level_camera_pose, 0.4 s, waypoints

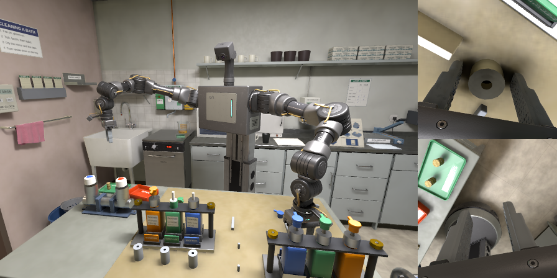R -577 300 1151, 1 100 0, -60 1 80, 38. L 312 525 599, 0 100 0, -98 0 -18, 58. Base. Camera 553, 0 25 97, 100 0 0
R356575538501600500440501580038 L578631400500600500402500482058 B500500500

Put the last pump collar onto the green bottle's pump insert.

R356575538500600500440500580038 L578631400500600500402500482018
